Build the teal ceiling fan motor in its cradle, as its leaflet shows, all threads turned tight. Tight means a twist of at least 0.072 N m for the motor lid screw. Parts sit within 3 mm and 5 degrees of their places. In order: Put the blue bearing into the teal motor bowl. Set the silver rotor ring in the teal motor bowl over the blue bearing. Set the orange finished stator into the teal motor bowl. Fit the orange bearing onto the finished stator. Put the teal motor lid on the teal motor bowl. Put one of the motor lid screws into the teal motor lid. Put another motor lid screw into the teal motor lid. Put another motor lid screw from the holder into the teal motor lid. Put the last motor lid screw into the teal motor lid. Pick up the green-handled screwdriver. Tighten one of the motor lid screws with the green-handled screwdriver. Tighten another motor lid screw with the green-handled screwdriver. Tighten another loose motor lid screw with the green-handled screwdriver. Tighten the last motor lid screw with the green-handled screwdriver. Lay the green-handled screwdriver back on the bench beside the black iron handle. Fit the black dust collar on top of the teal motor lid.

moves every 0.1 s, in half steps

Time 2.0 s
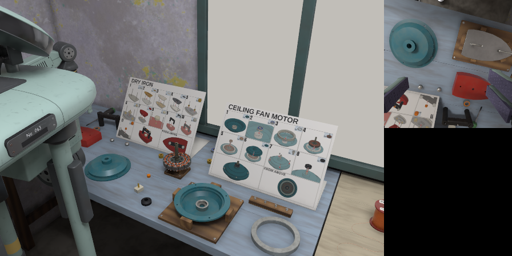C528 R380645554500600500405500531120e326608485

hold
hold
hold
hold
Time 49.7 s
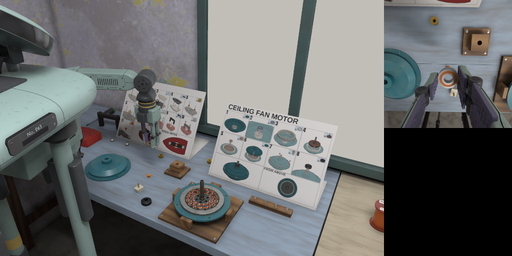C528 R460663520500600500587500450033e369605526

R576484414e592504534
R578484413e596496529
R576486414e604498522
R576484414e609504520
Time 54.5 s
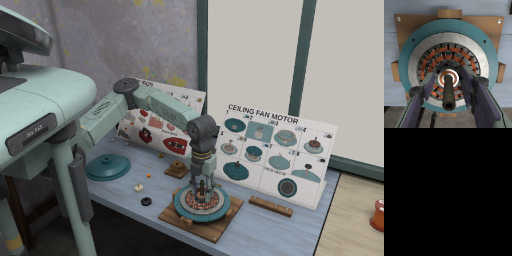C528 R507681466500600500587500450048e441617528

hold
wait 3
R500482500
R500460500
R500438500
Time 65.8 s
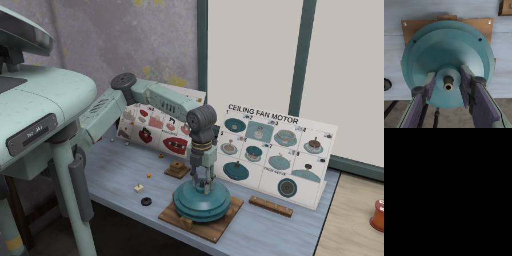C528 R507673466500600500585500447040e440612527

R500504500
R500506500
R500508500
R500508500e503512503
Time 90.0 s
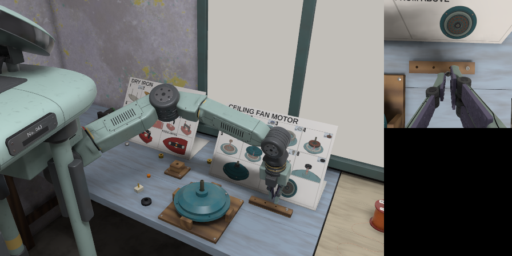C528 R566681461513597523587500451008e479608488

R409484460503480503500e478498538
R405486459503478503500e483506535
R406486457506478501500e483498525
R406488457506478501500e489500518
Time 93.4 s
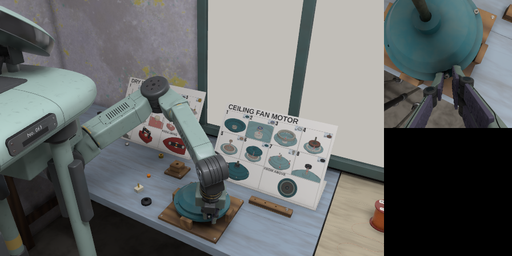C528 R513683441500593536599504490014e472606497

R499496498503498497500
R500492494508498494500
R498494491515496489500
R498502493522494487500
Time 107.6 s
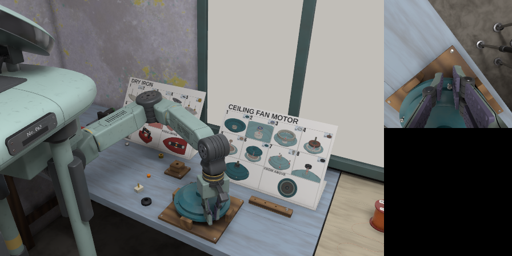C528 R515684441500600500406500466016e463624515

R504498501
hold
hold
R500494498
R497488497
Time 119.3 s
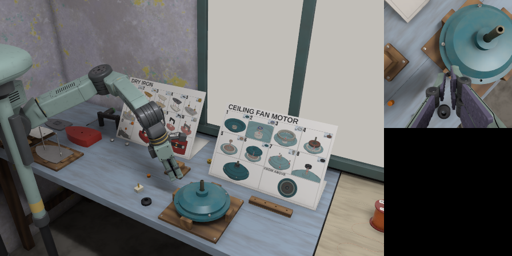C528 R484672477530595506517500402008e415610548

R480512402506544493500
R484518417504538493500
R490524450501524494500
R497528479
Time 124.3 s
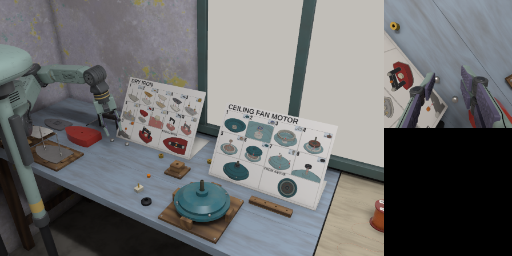C528 R412670564517599500407516468044e321623600

R457500603506528508500e436532492
R457498605505528505500e445528488
R460498607505530505500
R462498606505530505500
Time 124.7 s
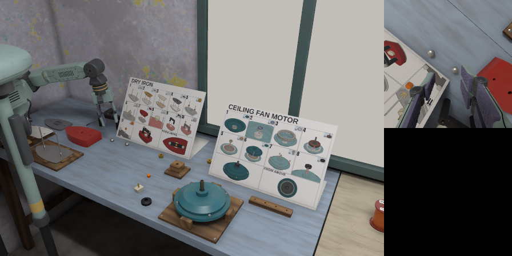C528 R403670585513599499401513489044e309629597

R464500606505528505500
R464500606505528505500
R466498609505530505500
R468498607504530507500
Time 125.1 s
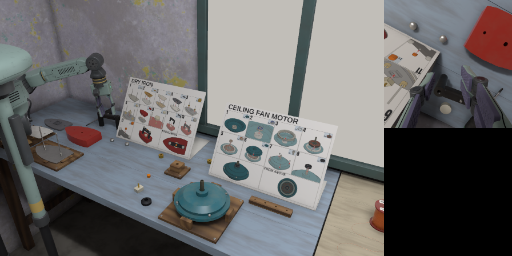C528 R396670607509600499401509510044e304631596

R470498608504528507500e497470497
R468498609505528505500e499462496
R468496609505530505500e506478500
R468498609503530505500
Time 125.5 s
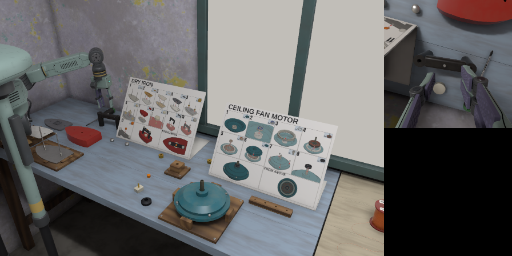C528 R389669629505600499405505530044e304627595

R470500608503530505500
R468500607503528505500
R471508604503528505500
R473522596503526505500
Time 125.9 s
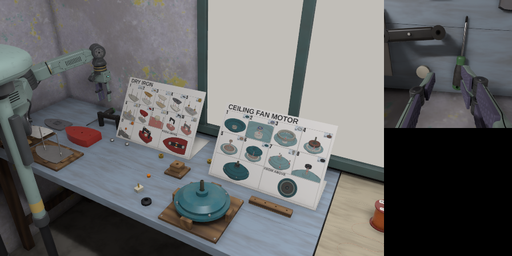C528 R383670651502600498412502548044e310626597

R481544574503520505500
R490560547503512503500
R496556522504506501500
R500542508
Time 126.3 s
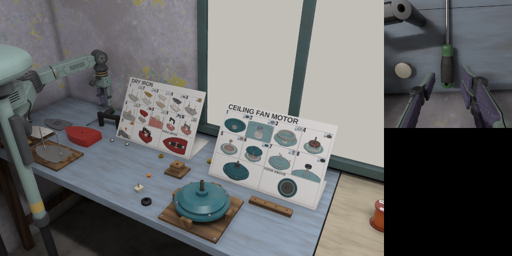C528 R380681659500600499417501555044e314631599

R502520500
hold
hold
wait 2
R502516500
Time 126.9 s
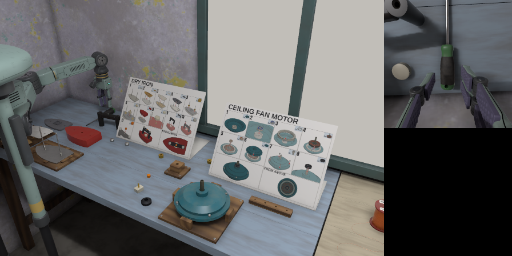C528 R380683659500600500417500555044e314632599

R502532500
R504540501
R502538500
R500538500
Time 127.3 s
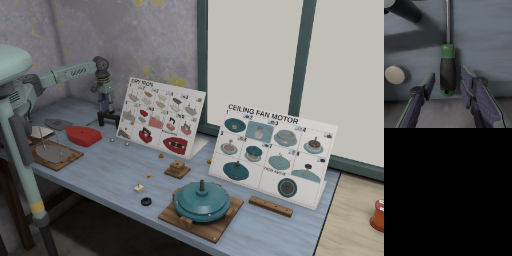C528 R381690659500600500417500555044e314635599

R500534500
R500524500
R500516500
hold
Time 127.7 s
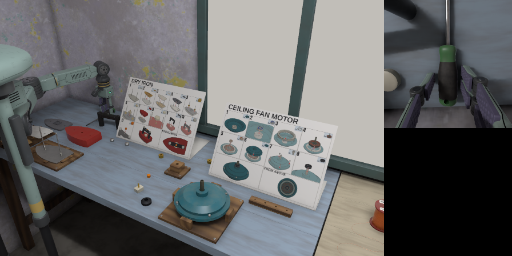C528 R381695660500600500417500555044e314638599

hold
hold
R500500500500498500460
R500500500500498500460
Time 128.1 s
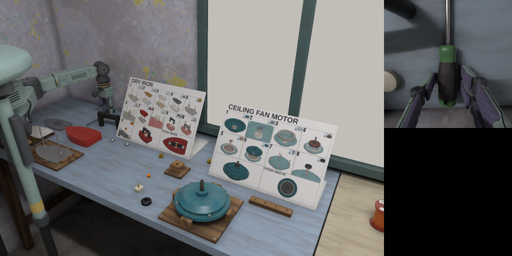C528 R381695660500600500416500555040e314638599

R500500500500500500460
R500500500500500500463
hold
hold
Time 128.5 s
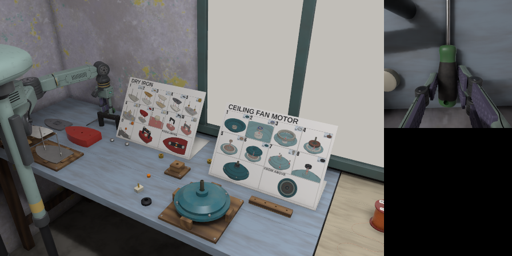C528 R381695660500600500416500554032e314638599

hold
hold
hold
hold
R500482500
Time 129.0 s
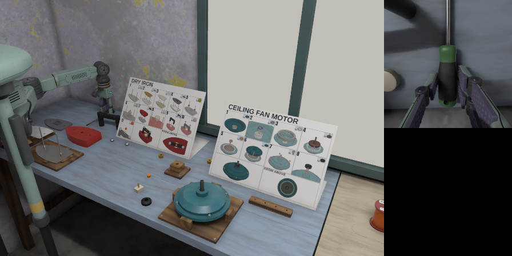C528 R381695660500600500416500554032e314638599

R500462500
R500440498
R497428495
R491414485
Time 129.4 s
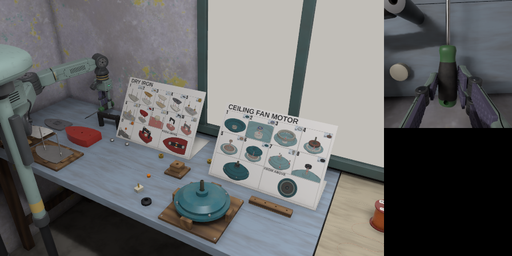C528 R381683659500600500416500554032e314633599

R484404473
R480396466
R480396466
R480394466e482430481
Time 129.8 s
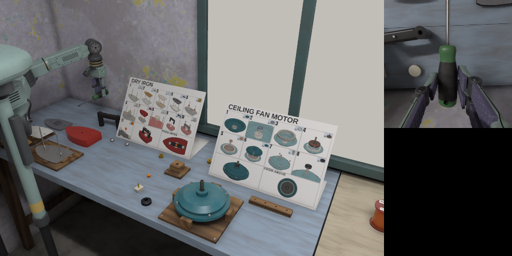C528 R377662652500600501416500555032e309622596

R480396464e483428477
R480396464e487436478
R480398466
R480396466
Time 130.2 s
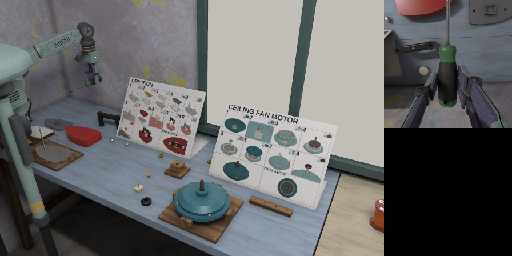C528 R373641645500600500416500554032e306609592

R480396466
R483408469
R484422473
R488444482
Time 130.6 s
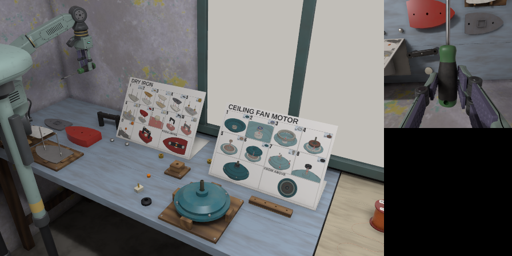C528 R369623639500600500416500554032e305600588

R493460488
R497480495
hold
hold
hold
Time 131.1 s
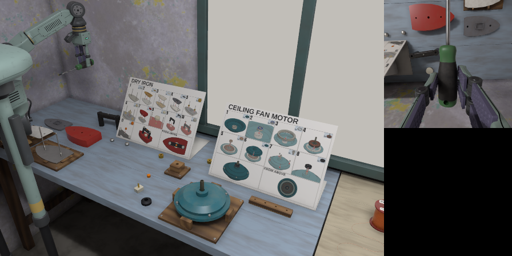C528 R368619638500600500416500554032e306597587

hold
B501495495
B502487487
B504477477
B505470469
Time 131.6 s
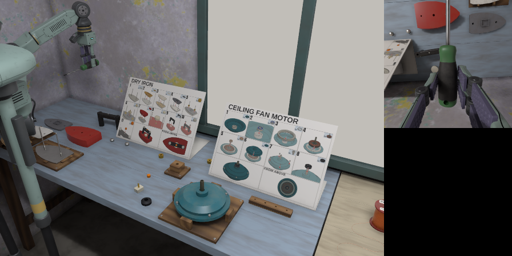C528 R378619636501600500418501557032e314598586

B506464464
B506462462
B506462461
B506465464
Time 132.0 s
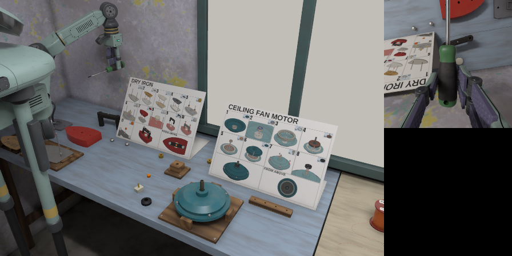C528 R413619626500600500425500566032e343597583

B505470469
B504477477
B502486486
hold
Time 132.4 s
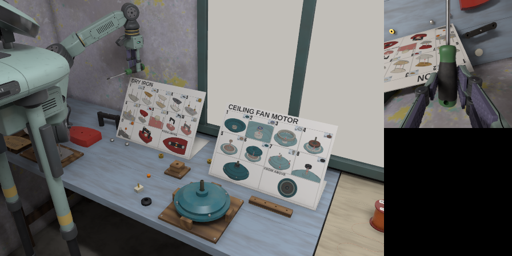C528 R435619617500600500429500571032e362597580

R496500501
hold
hold
hold
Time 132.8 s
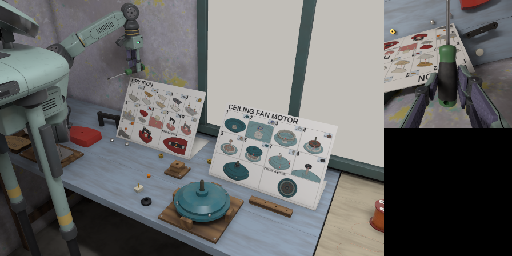C528 R434619617500600500429500571032e361598580

hold
hold
R512502485502500499500
R525508465505498497500
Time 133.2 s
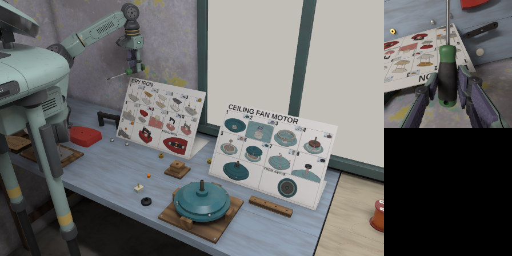C528 R435619616501600500429500571032e361598580

R541514444510496494500
R553520431510496492500
R562524419513496491500
R568526412513494491500
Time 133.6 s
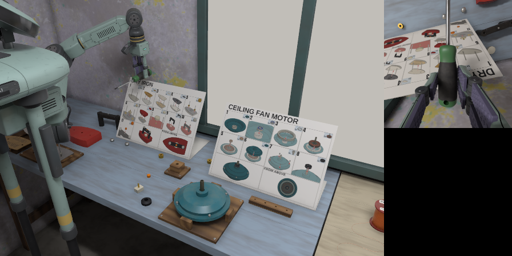C528 R445623602505599509427498569032e360597579

R568526410513494491500
R568526410513496491500
R570526413513496491500e540496504
R572526413513494489500e555508510
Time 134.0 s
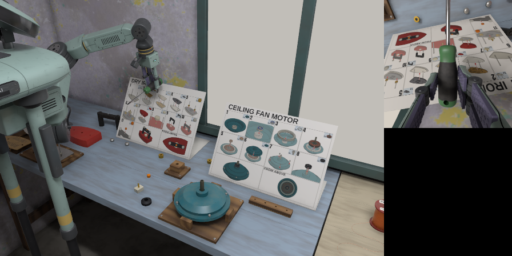C528 R459629584511598519424495565032e366596579

R571526415513494489500e562504508
R573526416513496489500e573506506
R575524416513496489500e586508503
R579526419513496489500e590502494
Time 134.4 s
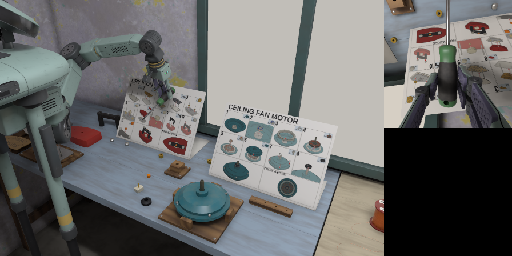C528 R474634567517594529422495562032e381597581

R580526421513494489500e598504490
R580526421513494489500e607512486
R584528422513496489500e607508476
R583526426513496489500e598494463
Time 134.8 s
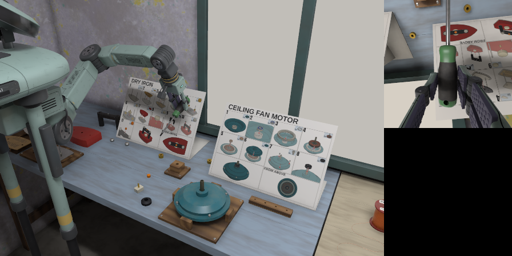C528 R490640551522589539419495558032e402598577

R585524427514496487500e599490453
R586524429514496487500e598498449
R590526432513496489500e606526449
R589526434513496489500e603534444
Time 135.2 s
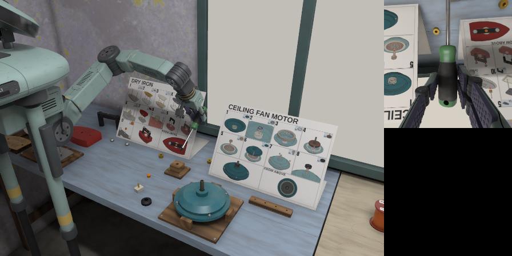C528 R508645536528583548417496555032e424598567

R590526432514496487500e595526436
R590524432514496487500e587516425
R590526432514498487500
R585528435511498488500
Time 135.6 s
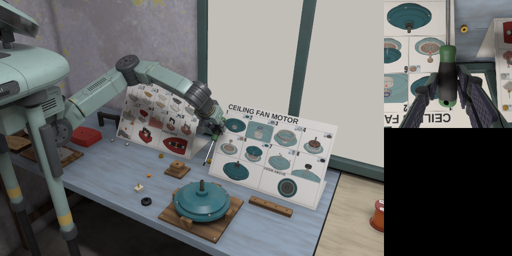C528 R526651522533576557415498552032e443603551

R562540442509498490500
R535550453506498493500
R510550470
R498538483e509508490
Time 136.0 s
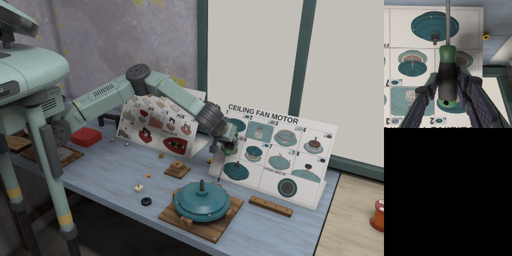C528 R535660511536571561414500551032e452608540

R495520495
hold
hold
hold
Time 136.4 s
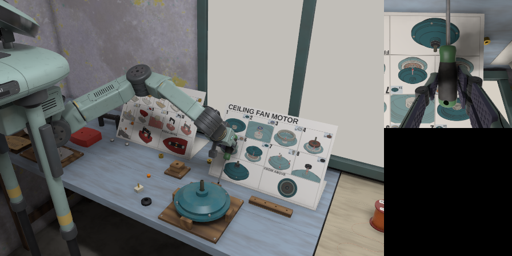C528 R535662511536571561414500551032e452608540

R492494490495502503507
R487488480488502507500
R484482473481500512500
R484480473476500514500
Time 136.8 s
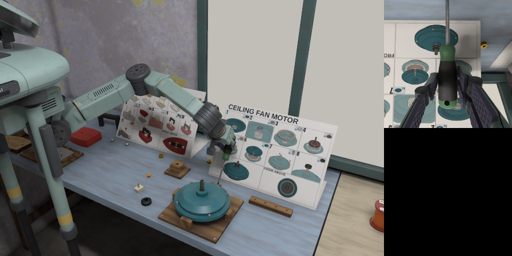C528 R532660507533577555414500551032e452608541

R486478476473500516500
R484478475471500517500
R484480473471500517500
R485482471473500516500
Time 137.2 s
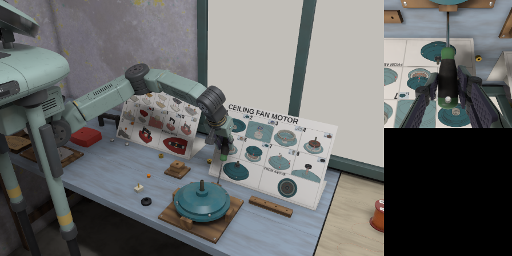C528 R529656502523589539414500551032e451608542

R485482471473500516500
R483486471473500516500
R483490471471500517500
R483492471471500517500
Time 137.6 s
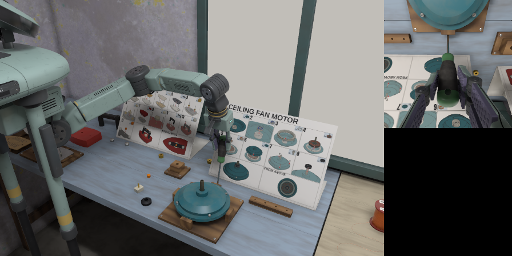C528 R526653496513597521414500551032e452610542

R483492471473500518500
R483494471473500516500
R487498478478500513500
R491498485483500508500e499504504
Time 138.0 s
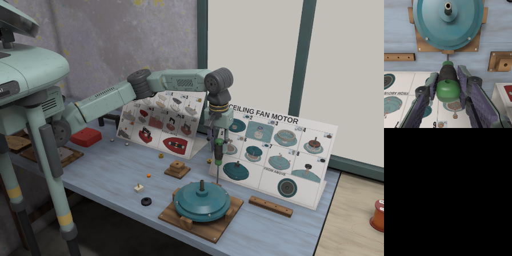C528 R523652491502600504414500551032e452613543

R494500492e497496503
hold
hold
R502500500500500502500
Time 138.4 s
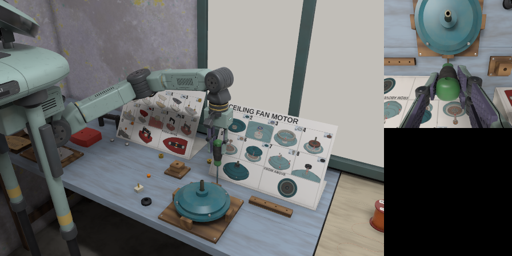C528 R522652490501600500414500551032e452613543

hold
hold
R498508500
R498518500
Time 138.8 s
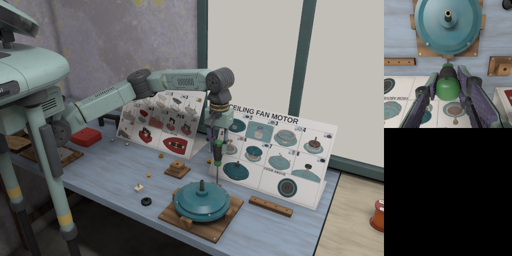C528 R522652490500600500414500551032e452613543

R500526500
R500526500
R500524500
R500522500
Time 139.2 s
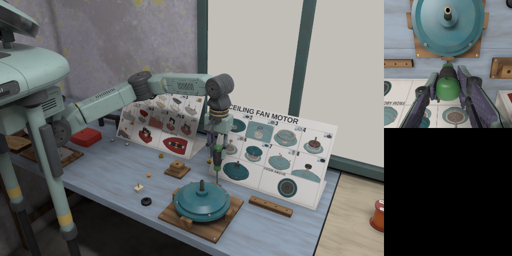C528 R522657490500600500414500551032e452615544

R500526500
R502532500
R501532502
hold
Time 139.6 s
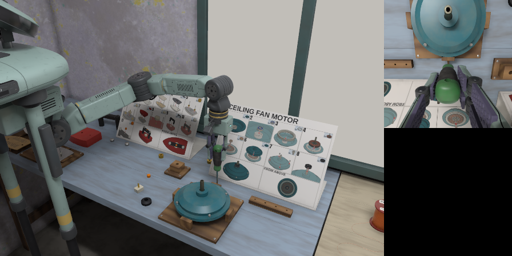C528 R522659489500600500414500551032e452616544

hold
hold
R501524502500500500490
hold
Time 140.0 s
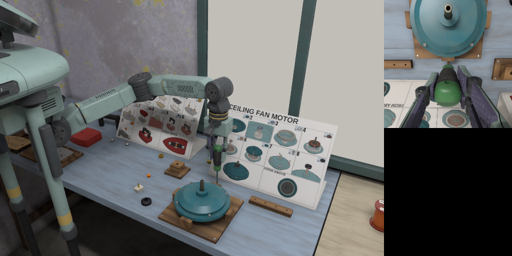C528 R522660490501600500414501551031e452617545

hold
R502514500
hold
hold
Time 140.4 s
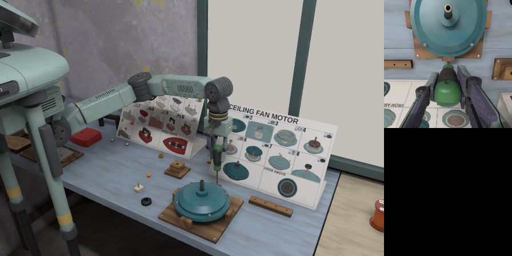C528 R522660490501600500414501551031e452617545

hold
hold
R503494505
R505474505
R503444505
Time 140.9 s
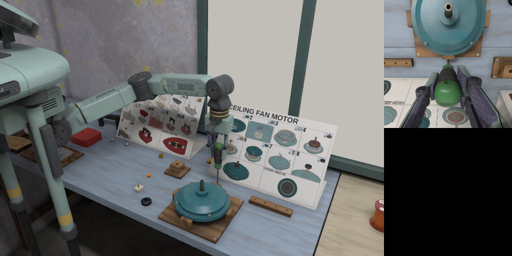C528 R522657490500600500414500551031e452616545

R500426500
R500432500
R500456500
R500478500
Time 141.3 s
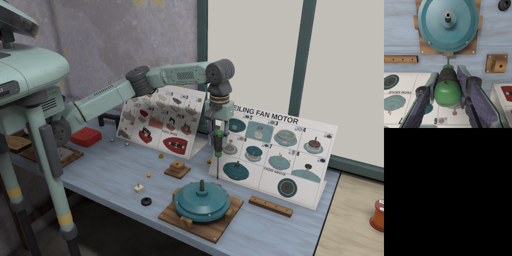C528 R522645491500600500414500551031e452609542

hold
hold
hold
R500482500500498500500
R502466500500492500500
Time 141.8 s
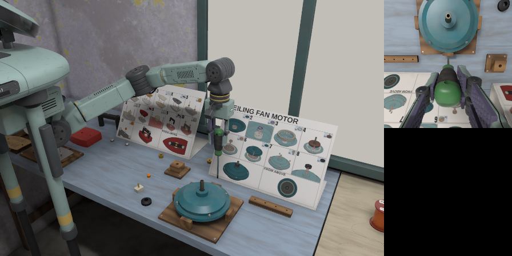C528 R522644491500600500414500551031e452608541

R501460494500464500500
R502470490500432500500
R506484485500408500500
R506494483500396500500
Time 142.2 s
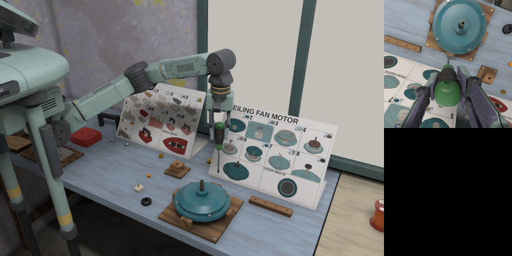C528 R523637489500600500401500513031e452604537

R507500481500390500500
R504498483500390500500
R504500483500390500500
R504498483500388500500
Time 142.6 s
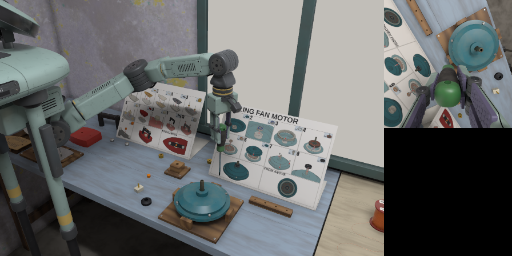C528 R524637485500600500420500440031e452601534

R504500483500390500500
R506498483500390500500
R507498481500390500500
R507498481500388498500
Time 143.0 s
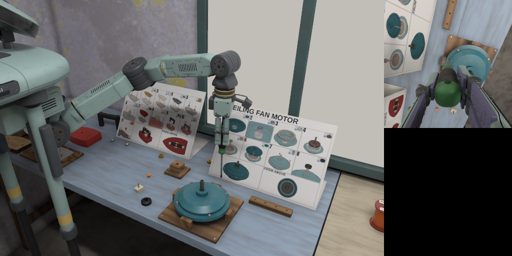C528 R525637482500600500485500401031e453598530

R505498481500390498500
R504498483500392500500
R504498483498392500500
R504500483500388500500
